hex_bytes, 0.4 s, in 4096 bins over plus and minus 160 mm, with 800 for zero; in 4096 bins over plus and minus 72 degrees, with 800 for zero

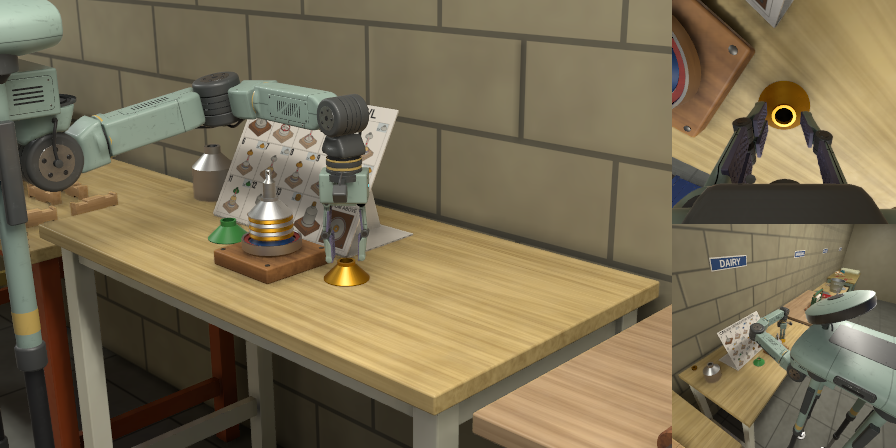R 3 590 1687, 0 100 0, 99 0 -12, 43. Base. Camera 645, -1 31 95, 100 3 0

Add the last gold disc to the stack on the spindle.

7FF803844800800800A45800800800
